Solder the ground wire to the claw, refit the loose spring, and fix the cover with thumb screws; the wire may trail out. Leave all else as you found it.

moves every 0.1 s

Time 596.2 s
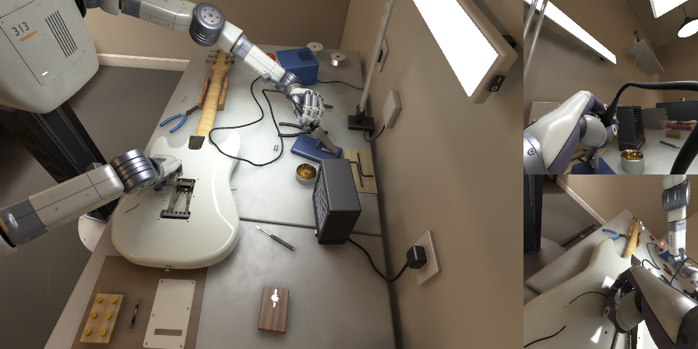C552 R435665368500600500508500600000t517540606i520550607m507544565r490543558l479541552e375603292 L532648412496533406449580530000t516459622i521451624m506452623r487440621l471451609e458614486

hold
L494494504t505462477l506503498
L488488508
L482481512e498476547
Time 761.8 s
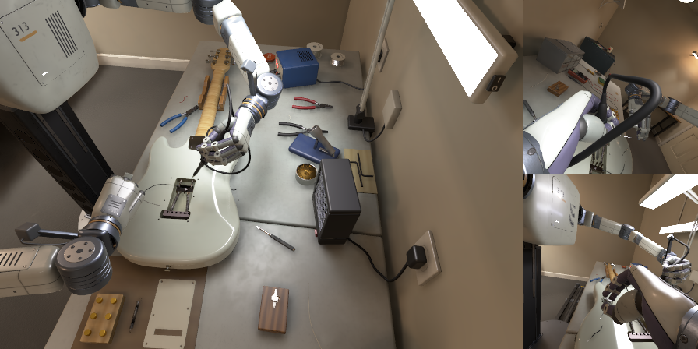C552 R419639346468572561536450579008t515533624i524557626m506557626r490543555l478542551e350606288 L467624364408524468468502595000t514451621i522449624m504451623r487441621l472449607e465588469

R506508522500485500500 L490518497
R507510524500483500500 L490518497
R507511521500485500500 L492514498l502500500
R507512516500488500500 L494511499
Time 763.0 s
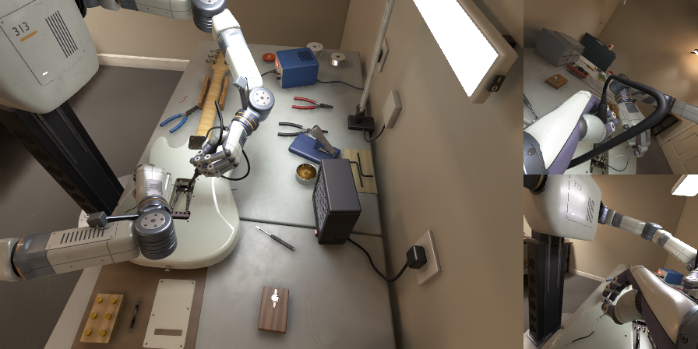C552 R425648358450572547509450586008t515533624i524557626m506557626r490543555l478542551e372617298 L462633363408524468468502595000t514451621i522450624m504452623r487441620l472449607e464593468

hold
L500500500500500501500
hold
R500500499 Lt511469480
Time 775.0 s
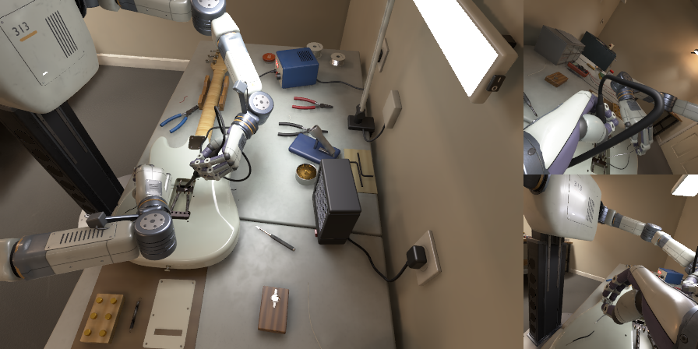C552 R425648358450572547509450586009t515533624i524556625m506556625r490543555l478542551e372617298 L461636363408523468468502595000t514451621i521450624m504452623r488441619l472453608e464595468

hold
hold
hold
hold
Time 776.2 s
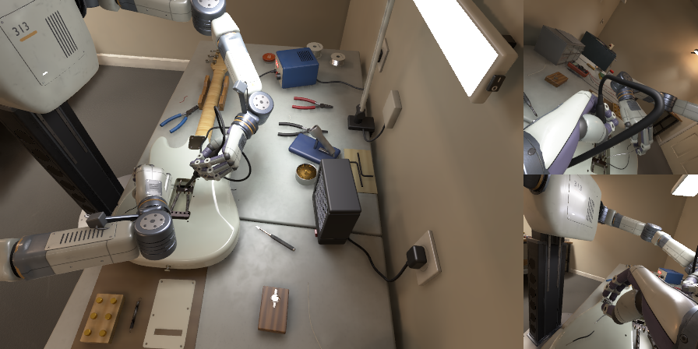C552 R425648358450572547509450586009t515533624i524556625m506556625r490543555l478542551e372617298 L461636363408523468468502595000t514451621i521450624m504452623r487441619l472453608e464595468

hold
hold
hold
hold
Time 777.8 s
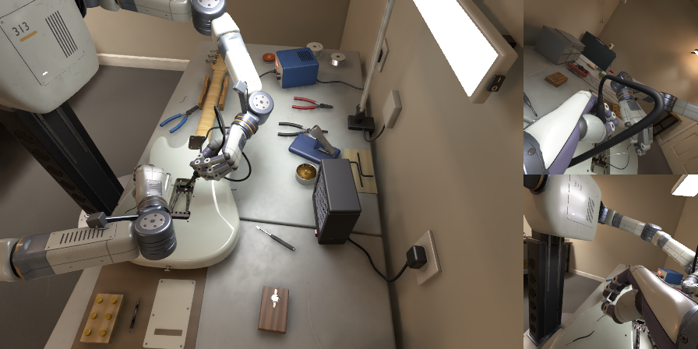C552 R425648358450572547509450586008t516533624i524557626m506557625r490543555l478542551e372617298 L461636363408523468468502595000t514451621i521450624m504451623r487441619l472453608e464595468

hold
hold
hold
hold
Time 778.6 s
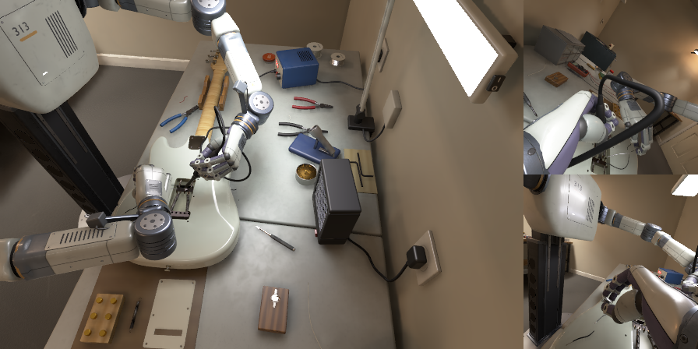C552 R425648358450572547509450586009t516533624i524557625m506557625r490543555l478542551e372617298 L461636363408523468468502595000t514451621i521450624m504451623r487441619l472453608e464595468

hold
hold
hold
hold
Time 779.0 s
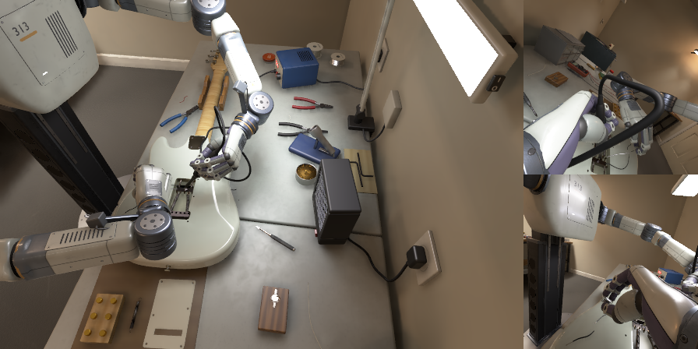C552 R425648358450572547509450586009t516533624i524557625m506557625r490543555l478542551e372617298 L461636363408523468468502595000t514451621i521450624m504451623r487441619l472453608e464595468

hold
hold
hold
hold
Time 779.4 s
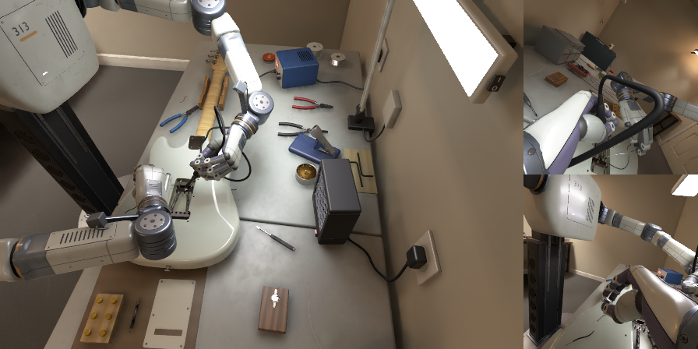C552 R425648358450572547509450586009t516533624i524557625m506557625r490543555l478542551e372617298 L461636363408523468468502595000t514451621i521450624m504451623r487441619l472453608e464595468

hold
hold
hold
Ll502501500
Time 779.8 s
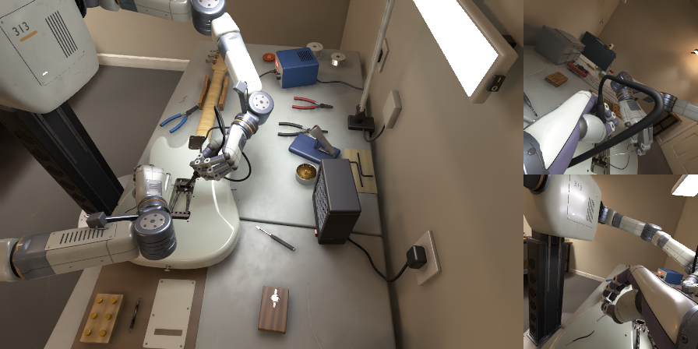C552 R425648358450572547509450586009t516533624i524557625m506557625r490543555l478542551e372617298 L461636363408523468468502595000t514451621i521450624m504451623r487441619l472453608e464595468

hold
hold
hold
hold
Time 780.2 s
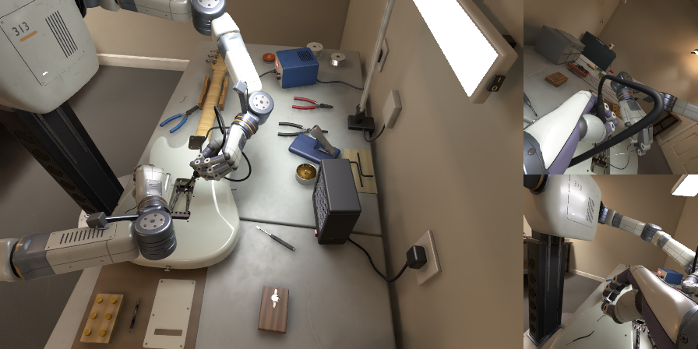C552 R425648358450572547509450586009t516533624i524557625m506557625r490543555l478542551e372617298 L461636363408523468468502595000t514451621i521450624m504451623r487441619l472453608e464595468

Rt501512496i499494498
hold
hold
hold
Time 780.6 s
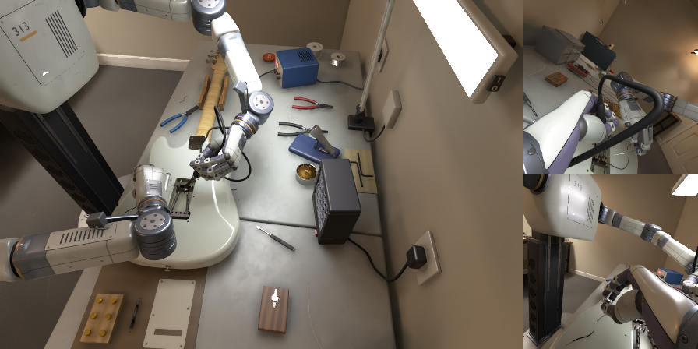C552 R425648358450572547509450586008t516533624i524557626m506557625r490543555l478542551e372617298 L461636363408523468468502595000t514451621i521450624m504451623r487441619l472453608e464595468

hold
hold
hold
hold
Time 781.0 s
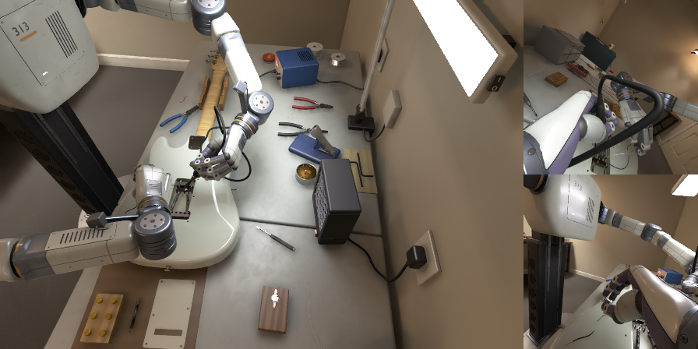C552 R425648358450572547509450586008t516533624i524557626m506557625r490543555l478542551e372617298 L461636363408523468468502595000t514451621i521450624m504451623r487441619l472453608e464595468

hold
hold
hold
hold
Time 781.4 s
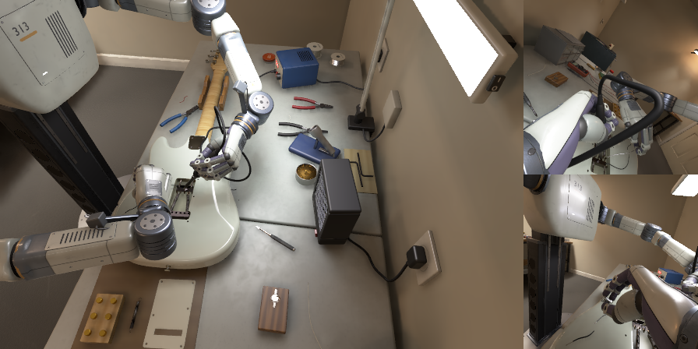C552 R425648358450572547509450586008t516533624i524557626m506557625r490543555l478542551e372617298 L461636363408523468468502595000t514451621i521450624m504451623r487441619l472453608e464595468

hold
hold
hold
hold
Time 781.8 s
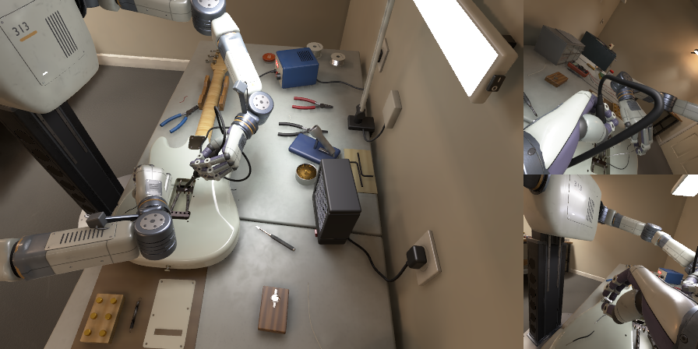C552 R425648358450572547509450586008t516533624i524557626m506557625r490543555l478542551e372617298 L461636363408523468468502595000t514451621i521450624m504451623r487441619l472453608e464595468

hold
hold
hold
hold
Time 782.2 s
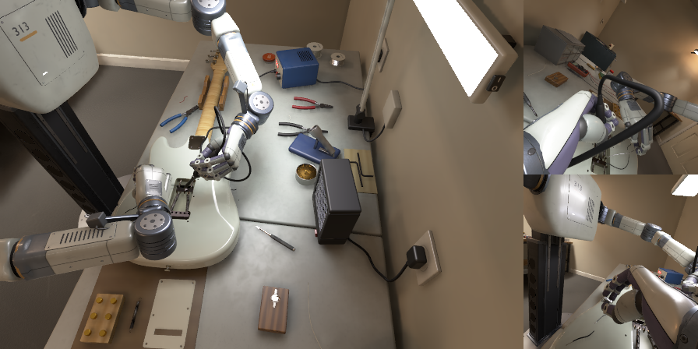C552 R425648358450572547509450586008t516533624i524557626m506557625r490543555l478542551e372617298 L461636363408523468468502595000t514451621i521450624m504451623r487441619l472453608e464595468

hold
hold
hold
hold
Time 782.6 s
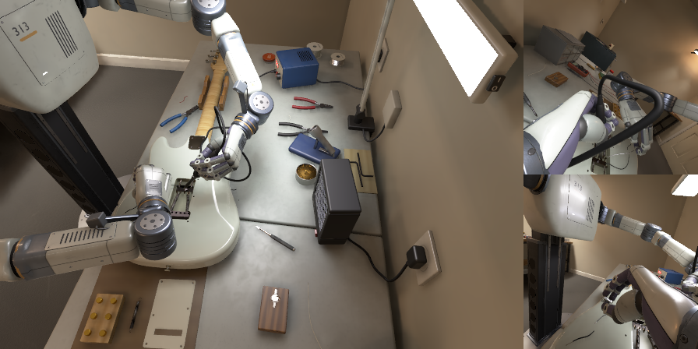C552 R425648358450572547509450586008t516533624i524557626m506557625r490543555l478542551e372617298 L461636363408523468468502595000t514451621i521450624m504451623r487441619l472453608e464595468

hold
hold
hold
hold
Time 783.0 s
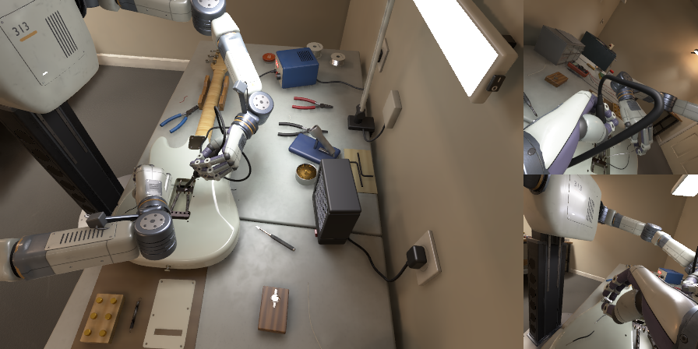C552 R425648358450572547509450586008t516533624i524557626m506557625r490543555l478542551e372617298 L461636363408523468468502595000t514451621i521450624m504451623r487441619l472453608e464595468

hold
hold
hold
hold
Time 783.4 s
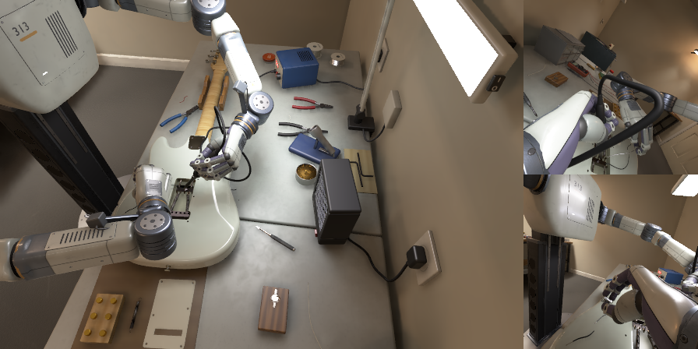C552 R425648358450572547509450586008t516533624i524557626m506557625r490543555l478542551e372617298 L461636363408523468468502595000t514451621i521450624m504451623r487441619l472453608e464595468

hold
hold
hold
hold
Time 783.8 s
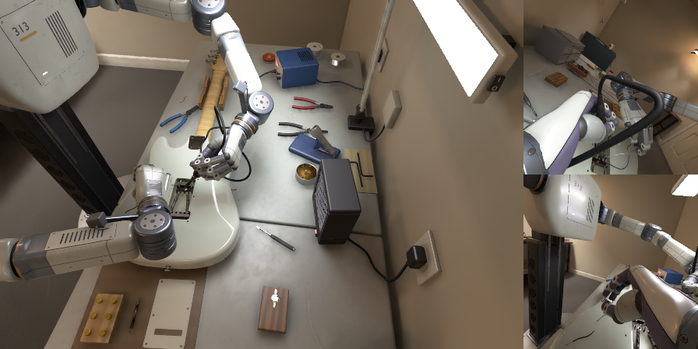C552 R425648358450572547509450586008t516533624i524557626m506557625r490543555l478542551e372617298 L461636363408523468468502595000t514451621i521450624m504451623r487441619l472453608e464595468

hold
hold
hold
hold
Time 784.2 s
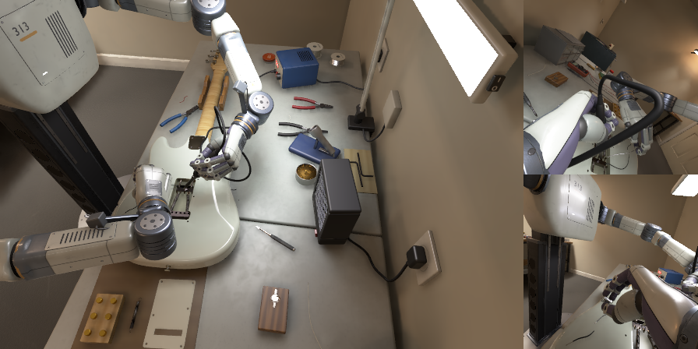C552 R425648358450572547509450586008t516533624i524557626m506557625r490543555l478542551e372617298 L461636363408523468468502595000t514451621i521450624m504451623r487441619l472453608e464595468

hold
hold
hold
hold
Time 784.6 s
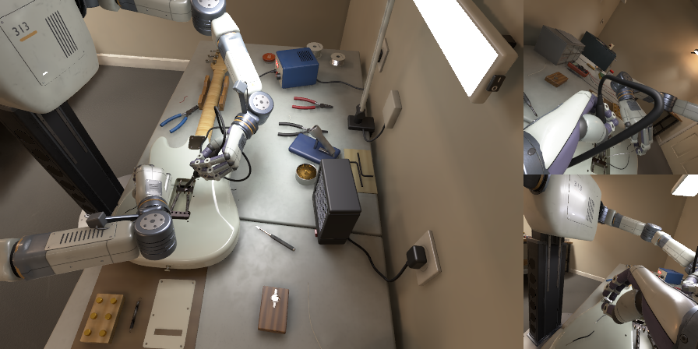C552 R425648358450572547509450586008t516533624i524557626m506557625r490543555l478542551e372617298 L461636363408523468468502595000t514451621i521450624m504451623r487441619l472453608e464595468

hold
hold
hold
hold
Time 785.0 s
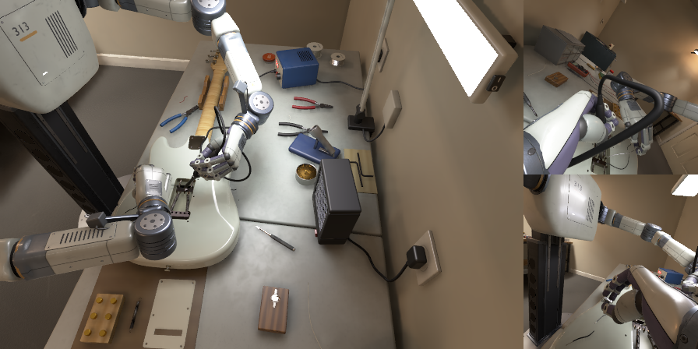C552 R425648358450572547509450586008t516533624i524557626m506557625r490543555l478542551e372617298 L461636363408523468468502595000t514451621i521450624m504451623r487441619l472453608e464595468

hold
hold
hold
hold
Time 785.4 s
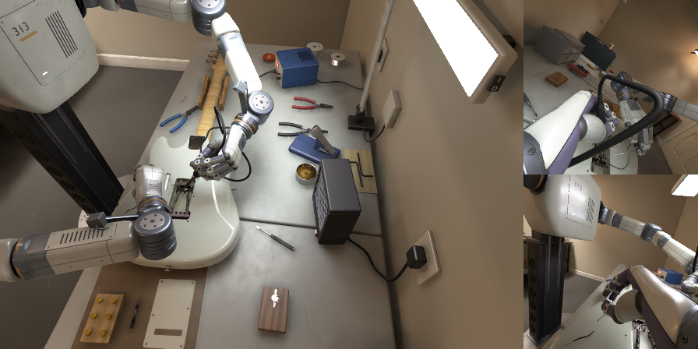C552 R425648358450572547509450586008t516533624i524557626m506557625r490543555l478542551e372617298 L461636363408523468468502595000t514451621i521450624m504451623r487441619l472453608e464595468

hold
hold
Ll501501500
hold
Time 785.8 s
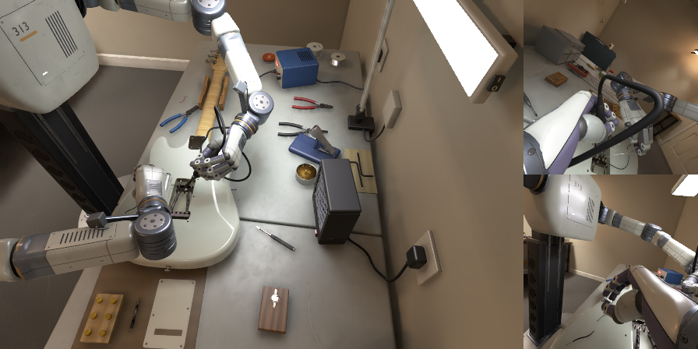C552 R425648358450572547509450586008t516533624i524557626m506557625r490543555l478542551e372617298 L461636363408523468468502595000t514451621i521450624m504451623r487441619l471453608e464595468

Ll501500500
hold
hold
hold
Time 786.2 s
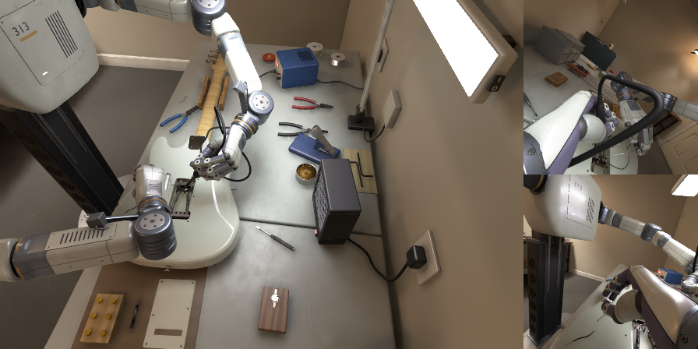C552 R425648358450572547509450586008t516533624i524557626m506557625r490543555l478542551e372617298 L461636363408523468468502595000t514451621i521450624m504451623r487441619l471453608e464595468

Ll502500500
hold
hold
hold
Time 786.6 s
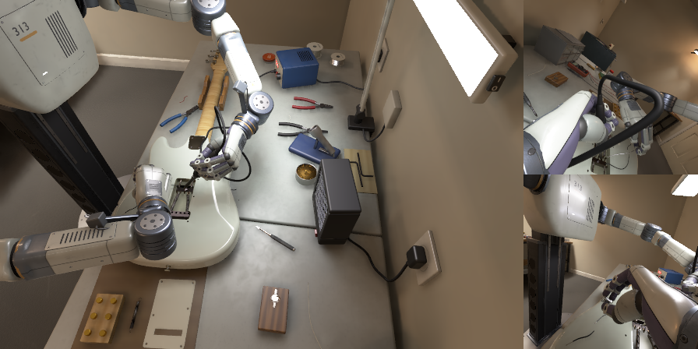C552 R425648358450572547509450586008t516533624i524557626m506557625r490543555l478542551e372617298 L461636363408523468468502595000t514451621i521450624m504451623r487441619l472453608e464595468

hold
hold
hold
hold
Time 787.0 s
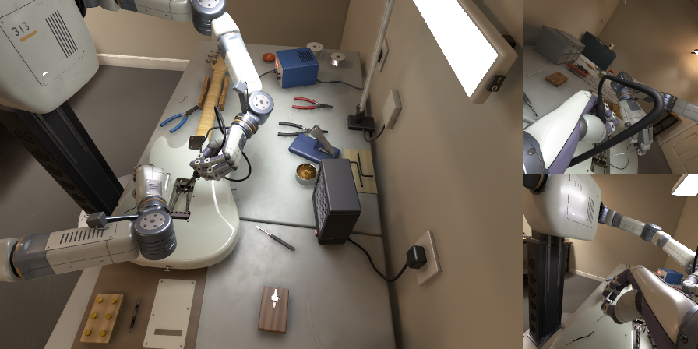C552 R425648358450572547509450586008t516533624i524557626m506557625r490543555l478542551e372617298 L461636363408523468468502595000t514451621i521450624m504451623r487441619l472453608e464595468

hold
hold
hold
hold
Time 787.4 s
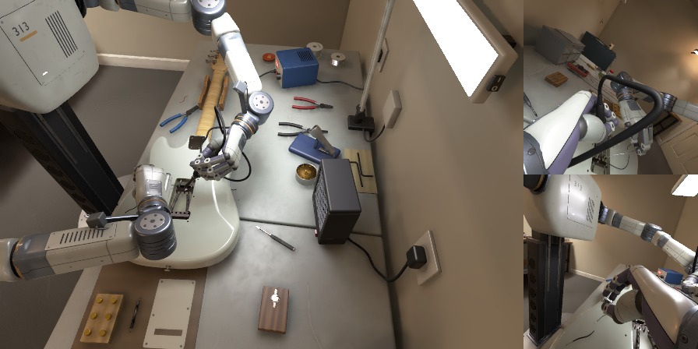C552 R425648358450572547509450586008t516533624i524557626m506557625r490543555l478542551e372617298 L461636363408523468468502595000t514451621i521450624m504451623r487441619l472453608e464595468

hold
hold
hold
hold
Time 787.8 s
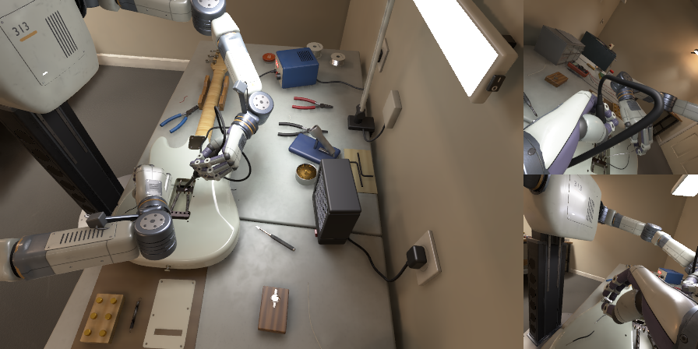C552 R425648358450572547509450586008t516533624i524557626m506557625r490543555l478542551e372617298 L461636363408523468468502595000t514451621i521450624m504451623r487441619l472453608e464595468

hold
hold
hold
hold
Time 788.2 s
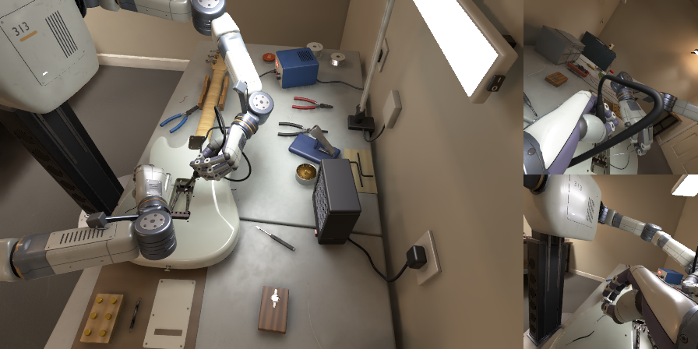C552 R425648358450572547509450586008t516533624i524557626m506557625r490543555l478542551e372617298 L461636363408523468468502595000t514451621i521450624m504451623r487441619l472453608e464595468

Rt500512497i499495499m500496499
hold
hold
Rm499494497
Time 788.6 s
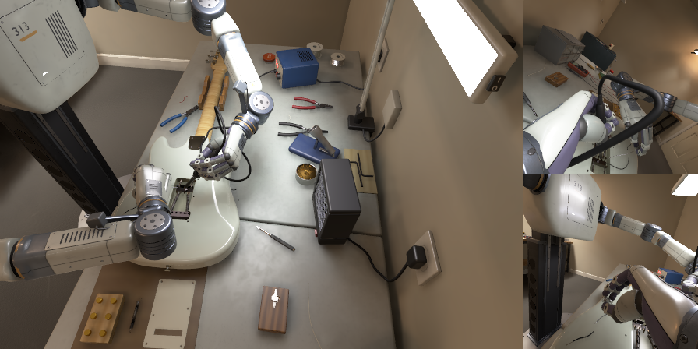C552 R425648358450572547509450586009t515534624i524557626m506558626r490543555l478542551e372617298 L461636363408523468468502595000t514451621i521450624m504451623r487441619l472453608e464595468

hold
hold
hold
hold
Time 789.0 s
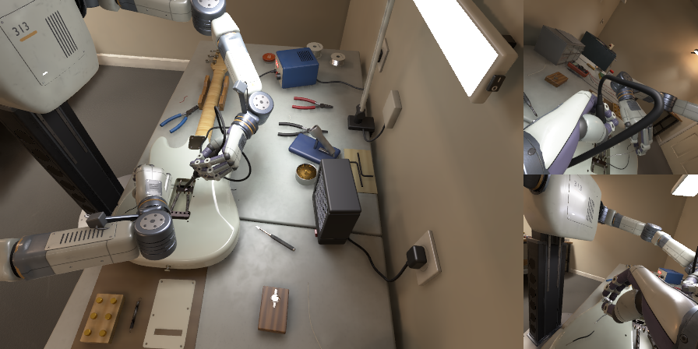C552 R425648358450572547509450586008t515534624i524557626m506557626r490543555l478542551e372617298 L461636363408523468468502595000t514451621i521450624m504451623r487441619l472453608e464595468

hold
hold
hold
hold
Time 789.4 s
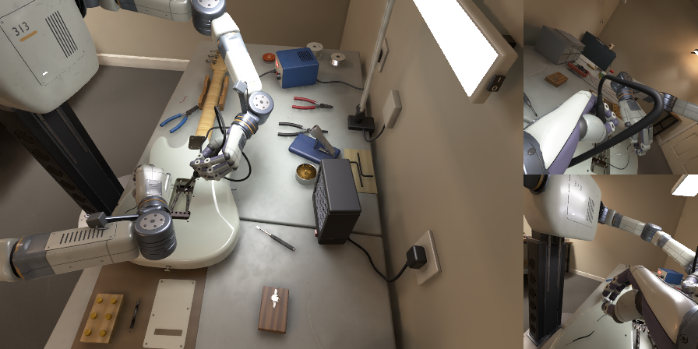C552 R425648358450572547509450586008t515534624i524557626m506557626r490543555l478542551e372617298 L461636363408523468468502595000t514451621i521450624m504451623r487441619l472453608e464595468

hold
hold
hold
hold
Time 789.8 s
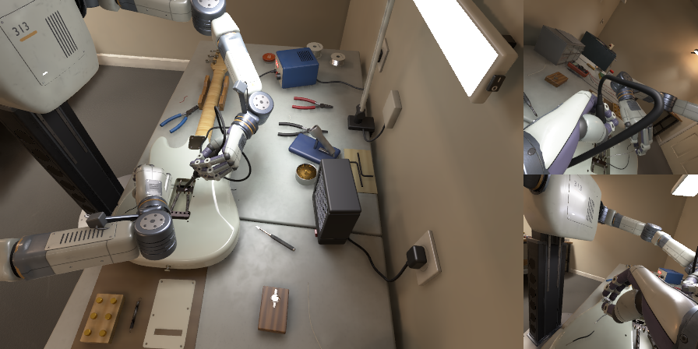C552 R425648358450572547509450586008t515534624i524557626m506557626r490543555l478542551e372617298 L461636363408523468468502595000t514451621i521450624m504451623r487441619l472453608e464595468

Rt502511497i499494498
hold
hold
hold
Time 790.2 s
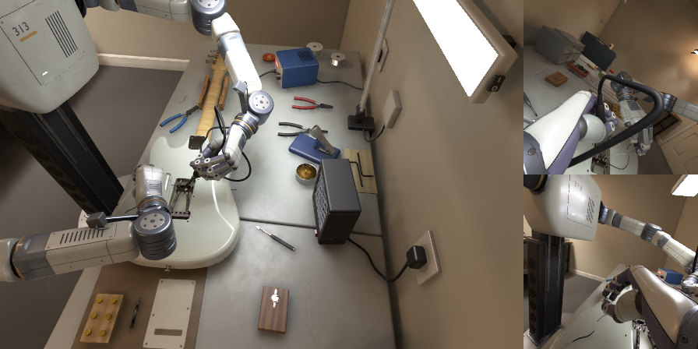C552 R425648358450572547509450586009t515534625i525557626m506557626r490543555l478542551e372617298 L461636363408523468468502595000t514451621i521450624m504451623r487441619l472453608e464595468

hold
hold
hold
hold
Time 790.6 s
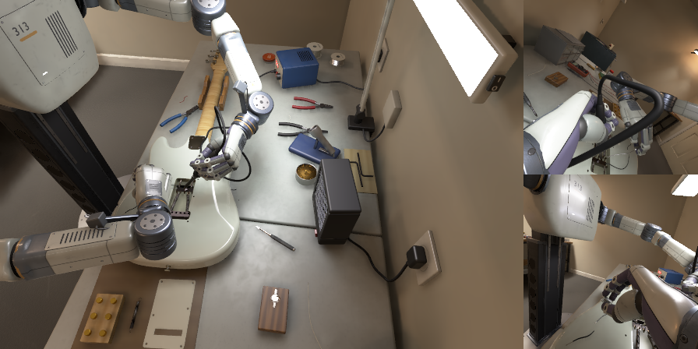C552 R425648358450572547509450586009t515534625i525557626m506557626r490543555l478542551e372617298 L461636363408523468468502595000t514451621i521450624m504451623r487441619l472453608e464595468

hold
hold
hold
hold
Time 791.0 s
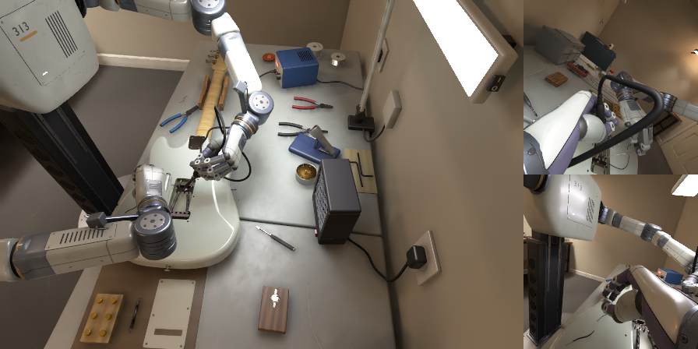C552 R425648358450572547509450586009t515534625i525557626m506557626r490543555l478542551e372617298 L461636363408523468468502595000t514451621i521450624m504451623r487441619l472453608e464595468

hold
hold
hold
hold
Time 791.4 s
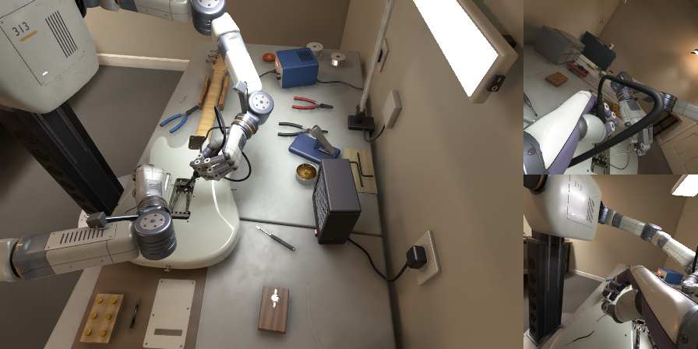C552 R425648358450572547509450586009t515534625i525557626m506557626r490543555l478542551e372617298 L461636363408523468468502595000t514451621i521450624m504451623r487441619l472453608e464595468

hold
hold
hold
hold
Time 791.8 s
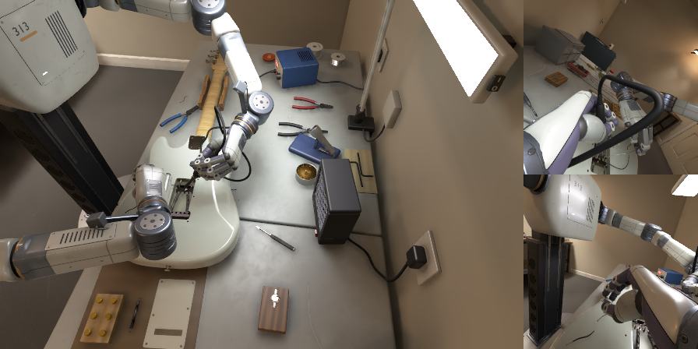C552 R425648358450572547509450586009t515534625i525557626m506557626r490543555l478542551e372617298 L461636363408523468468502595000t514451621i521450624m504451623r487441619l472453608e464595468

hold
hold
hold
L501500500
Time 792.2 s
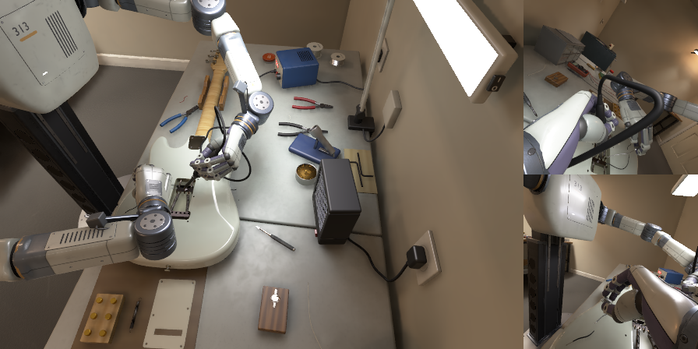C552 R425648358450572547509450586009t515534625i525557626m506557626r490543555l478542551e372617298 L461636363408523468468502595000t514451621i521450624m504451623r487441619l472453608e464595468

L503500500
L505501501
Rt501512496i498493497m500495498 L505501501
L503502501
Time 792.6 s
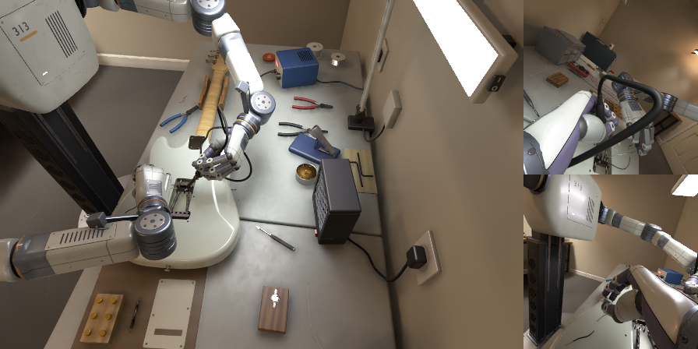C552 R425648358450572547509450586008t515534625i525557626m506557626r490543555l478542551e372617298 L463636363408523468468502595000t514451621i521450624m504451623r487441619l472453608e464595467

L501502500
L499503500
hold
hold
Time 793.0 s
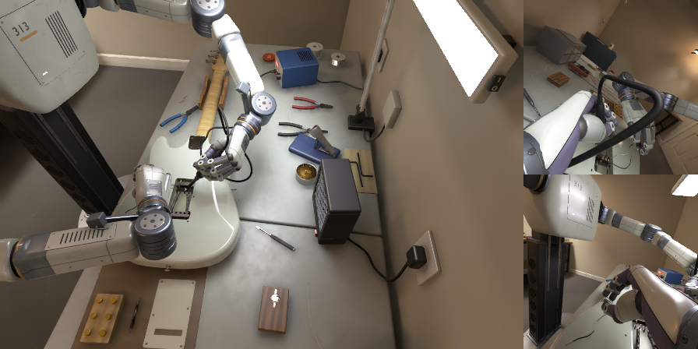C552 R425648358450572547509450586008t515534624i524557626m506557626r490543555l478542551e372617298 L463637363408523468468502595000t514451621i521450624m504451623r487441619l472453608e464596467

L500501500
hold
hold
hold
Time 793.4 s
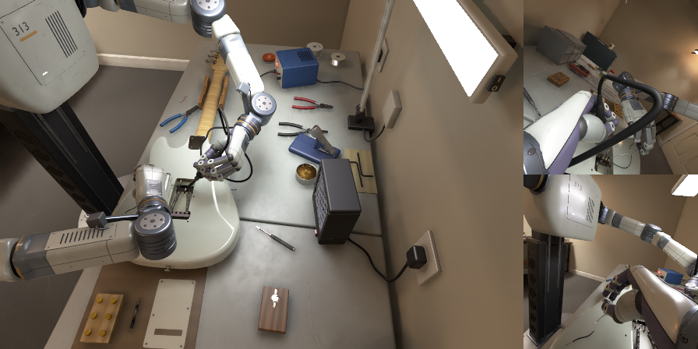C552 R425648358450572547509450586008t515534624i524557626m506557626r490543555l478542551e372617298 L463637363408523468468502595000t514451621i521450624m504451623r487441619l472453608e464596467

hold
hold
hold
hold
